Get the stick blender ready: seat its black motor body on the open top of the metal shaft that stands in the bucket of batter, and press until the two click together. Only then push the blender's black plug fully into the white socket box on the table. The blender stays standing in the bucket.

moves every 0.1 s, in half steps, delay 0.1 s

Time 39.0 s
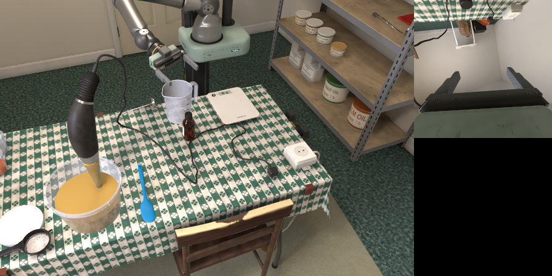C544 R481670502566519428575489566110e411643628

R519508488506506501460
R543516472509512504460
R564522460513518505460
R571526454517522506480
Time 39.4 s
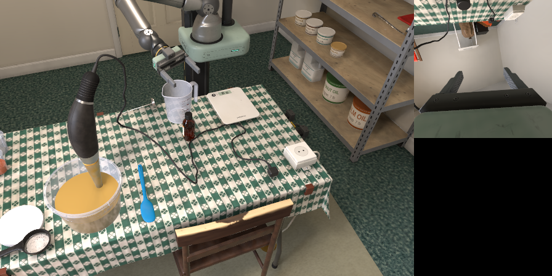C544 R486672499563522426578488562079e413640624

R580530447521524508500
R583530446521526508500
R583530446521526508500
R582532448523526509500e611430407
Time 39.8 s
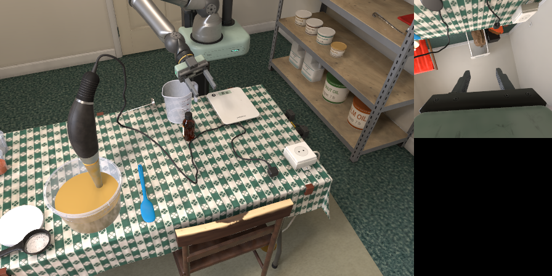C544 R503678488548536420588484545059e426627605

R584532448523526509500e627436412
R582532448521526508500
R582530448521526508500
R582528448521528506500e648472435
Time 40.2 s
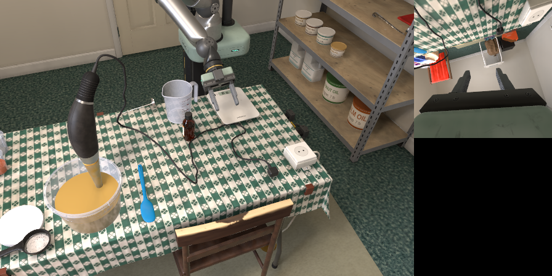C544 R519684478532550420595484527059e453613585

R584526448521528508500e635500438
R584530450521526508500e619526439
R586530451521526506500e605550438
R584532450521526506500e601572437
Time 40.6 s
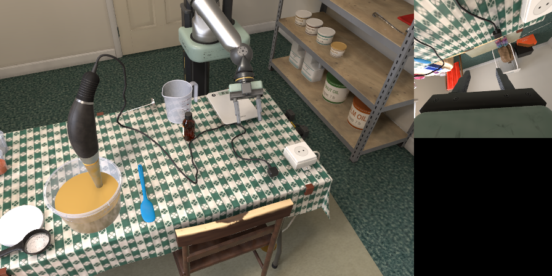C544 R540691465510565425599487502059e482613571

R580542451521524508500
R573554456521524508500
R551574464519522506500
R528586473515518505500
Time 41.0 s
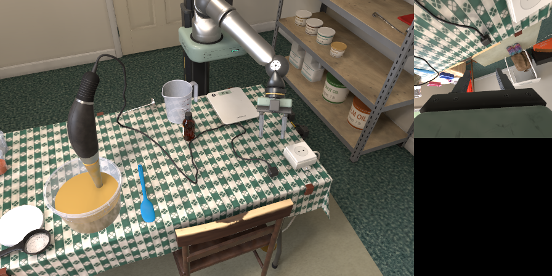C544 R558700454492577436598494482059e506631559

R510580482509514504500
R504562489505510503500
R499532494
R500510498
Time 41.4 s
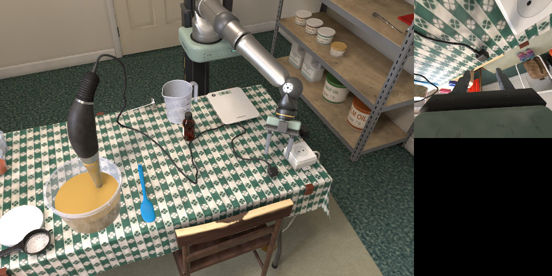C544 R562717450483582445595500470059e520650555

R498498500500500500500
hold
hold
hold
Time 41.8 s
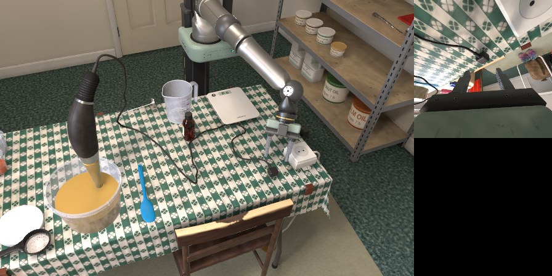C544 R562718450483582446595500470059e521651555

R500500498498500502500
R502498492491500502500
R505496485485498505500
R507494475478496510500
R514492470471494510500
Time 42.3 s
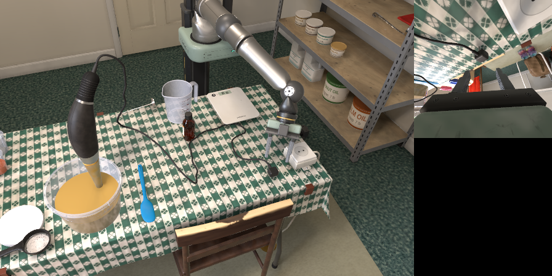C544 R562717448481578440596500470059e522651555

R521486468466490507500e527490506
R528480465462486504500e531486510
R538480465463480502500e530490512
R545484471467472501500e530488512
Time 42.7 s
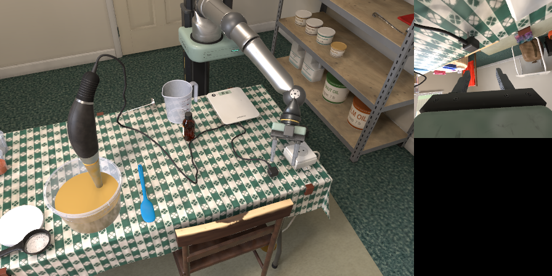C544 R566714441482559422597499477059e527650557

R547486479473468501500e529484516
R547494491481466502500e531484517
R541504500491464502500e531482517
R525512507504466503500e527480516
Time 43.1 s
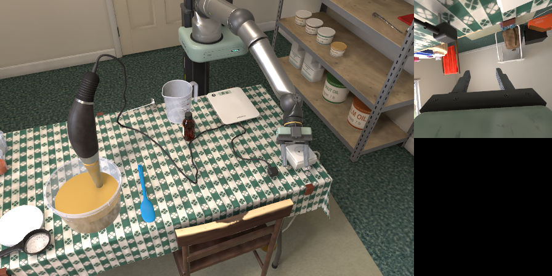C544 R577712436502542409600498501059e534647559

R505518513514474501500e523480515
R487518516520482500500e521478517
R470518518526490501500e519480516
R457516522528496504500e518480514
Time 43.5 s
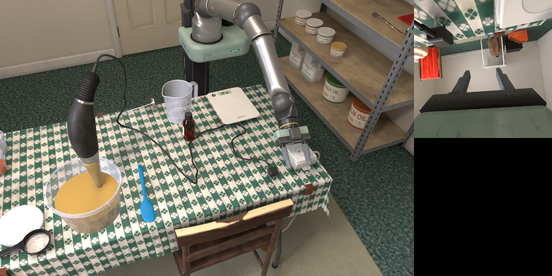C544 R579715439520549415598498522059e540643563

R448508522525502505500e516482512
R445506521525508507500e514486511
R450500516521510508500e512490511
R457498511515510507500
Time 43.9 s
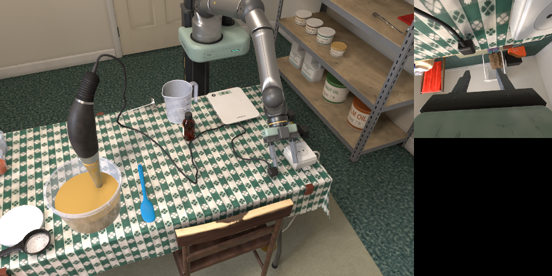C544 R568718443517566427598498521059e543638566

R470498508509508504500
R487500505
hold
hold
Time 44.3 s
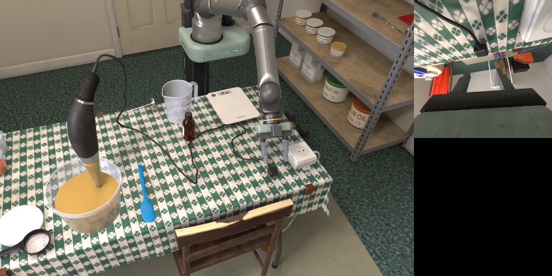C544 R561717445511572431599500515059e544637567

R500506502504506501500
R499510504506514501500
R501514506506522499500
R501516506508528500500
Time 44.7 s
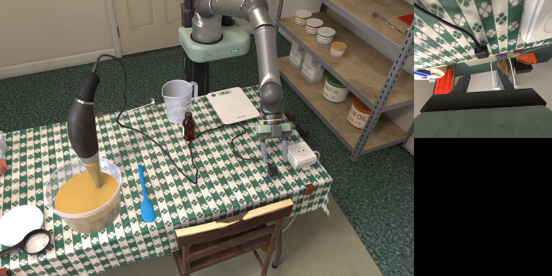C544 R561718446507574433599500510059e547640568

R500518508510530500500
R500520510510530500500
R498518510508530500500
R500520508508528500500
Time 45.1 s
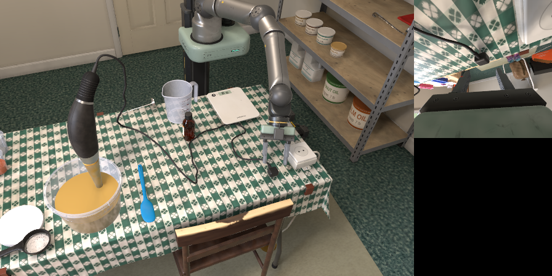C544 R561722447495578437600499491059e555650570

R499518506506524499500
R496518501506518499500
R495524495504512499500
R494530489502506500500
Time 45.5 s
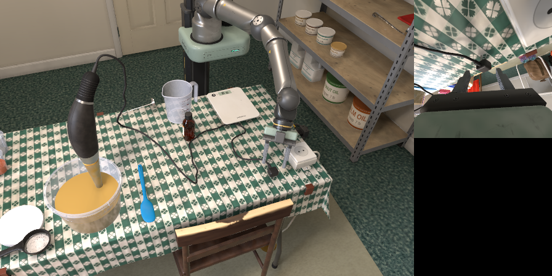C544 R561726449483581445596500470059e555659569

R497526485
R495522487
R498514491
hold
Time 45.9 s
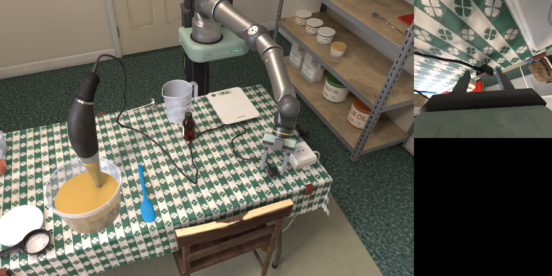C544 R559732446481582446595501468059e550667565

hold
R500500500500500500460
R500500500500500500460
R500500500500500500460
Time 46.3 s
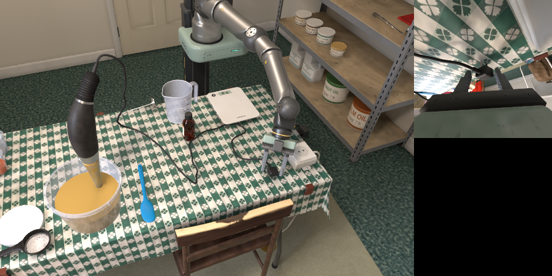C544 R560733446481582446595501468044e550668564

R500500500500500500490
R500500500500500500490
R500500500500500500490
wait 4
R502480502500498500500
R503460505500492500500
R507444508500486498500
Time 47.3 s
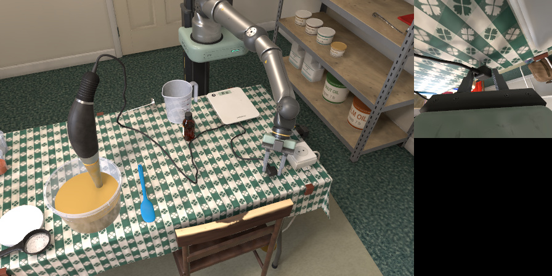C544 R560731446481582446595501468043e550666565

R507442508500482500500
R512450511500476500500
R518464512500468500500
R520478512500466500500
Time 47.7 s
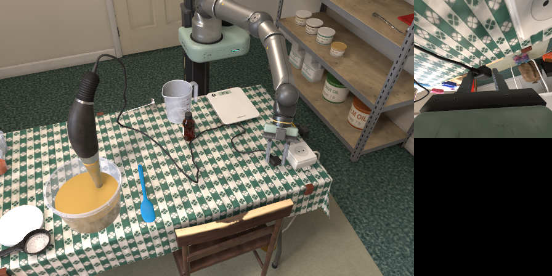C544 R562720448490582444598500482043e553652568

R520490510498466500500
R522496511498464500500e485460503
R522496513500464500500
R522496513500464498500
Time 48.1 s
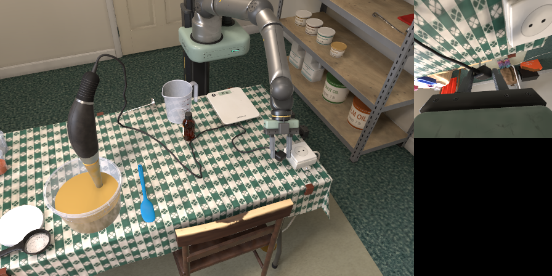C544 R566717450503581442600500505043e551641570

R520496512500466498500
R520496512500466500500
R524496513500464500500
R521498515500464500500
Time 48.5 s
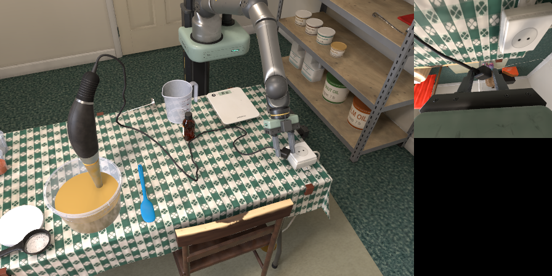C544 R571716453521581445594500535043e544635568

R519498514498464500500
R521496515498464500500
R519496514500464500500
R521496515500464500500
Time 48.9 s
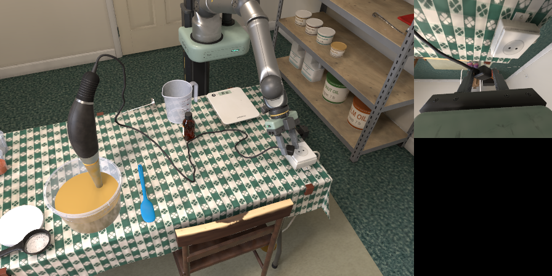C544 R576715457535581452581500559043e536632565

R519496514500466498500
R519496514500466498500
R519498516498464500500
R523500519498464500500
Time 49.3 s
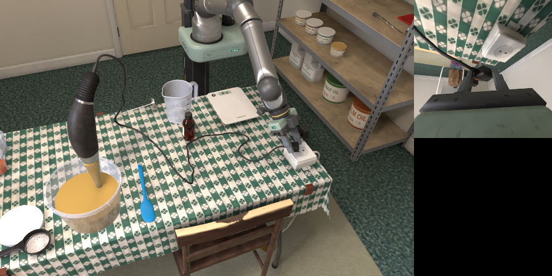C544 R580714459545580462565500576043e530634562

R528506522500466500500
R533514527500468500500
R538520533500472498500
R533520527500478498500
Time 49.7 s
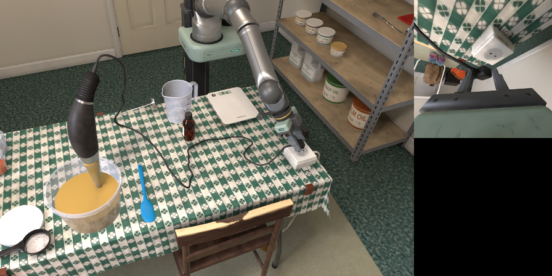C544 R586716465555580476539500592043e528638560

R526518520500484500500e514516501
R514510513
R505502505500498500500
hold
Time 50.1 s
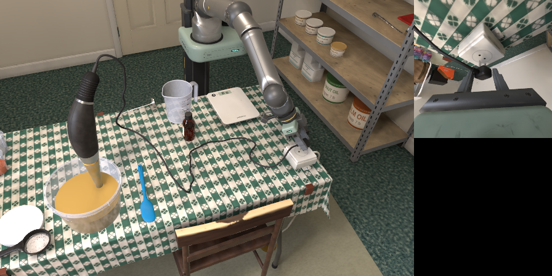C544 R592719469558580483528500596043e530641560

hold
hold
hold
hold
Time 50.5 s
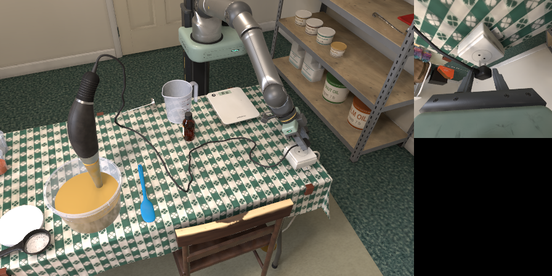C544 R592719470558580483528500596043e530641560

hold
hold
hold
hold
